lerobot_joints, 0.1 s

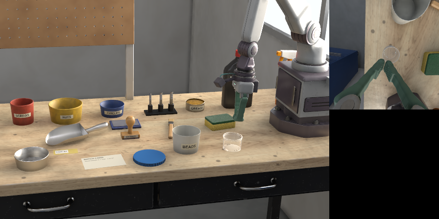R joints -27 39 128 1 9 -146, 315 161 120, 7 4 -100, -13 -99 -4, 1. Camera 908 1597 739, -22 -90 -36, -97 23 3
{"j1.pos": -27.1, "j2.pos": 38.9, "j3.pos": 127.9, "j4.pos": 0.6, "j5.pos": 8.8, "j6.pos": -145.7, "grip.pos": 1}

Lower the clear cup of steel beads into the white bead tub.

{"j1.pos": -24.8, "j2.pos": 45.0, "j3.pos": 126.1, "j4.pos": 0.2, "j5.pos": 7.6, "j6.pos": -142.1, "grip.pos": 6}
